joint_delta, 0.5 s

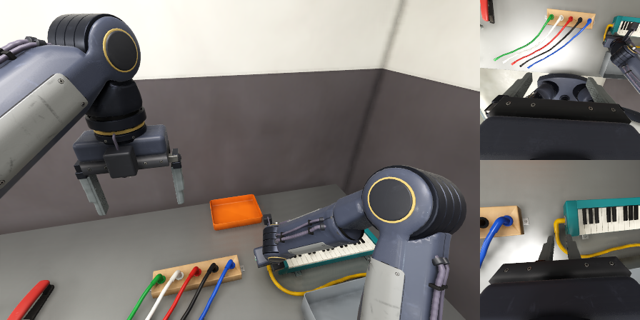R joints -1 31 4 118 -81 32 71, 483 -223 967, 40 -16 -90, -2 -99 17, 24. L joints -41 19 1 59 -17 115 37, 370 75 1376, 0 0 -100, 0 -100 0, 110. Torso joints 591. Base. Camera 60 -20 1628, 83 -19 -53, -22 -98 0

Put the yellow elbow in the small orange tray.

R503534483486453482540500 B500500500
